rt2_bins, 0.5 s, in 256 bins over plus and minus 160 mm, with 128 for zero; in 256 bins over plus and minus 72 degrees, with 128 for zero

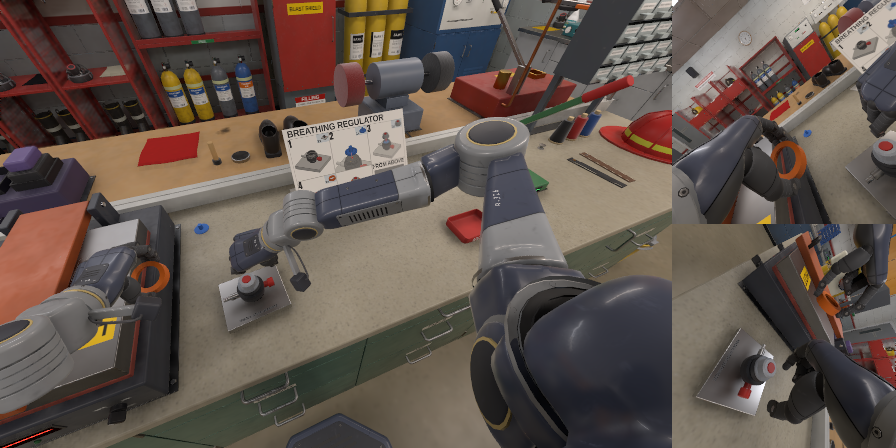R 488 13 140, 38 -4 -92, 9 100 0, 33, tips 15 13 125, 15 80 125, 6 43 74, -10 40 66, -21 39 60. L 483 199 220, 40 -7 -91, -91 10 -41, 53, tips 14 -12 124, 24 -79 126, 6 -79 126, -10 -43 56, -22 -42 51. Base. Head -22 47. Camera 108 -29 649, 63 -26 -73, -38 -93 0

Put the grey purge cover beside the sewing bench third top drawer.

0 130 156 123 129 128 136 167 128 128 128 128 128 128 128 128 128 128 128 128 128 128 128 128 128 128 128 128 128 155 128 128 128 128 128 128 128 128 128 128 128 128 128 128 128 128 128 128 128 128
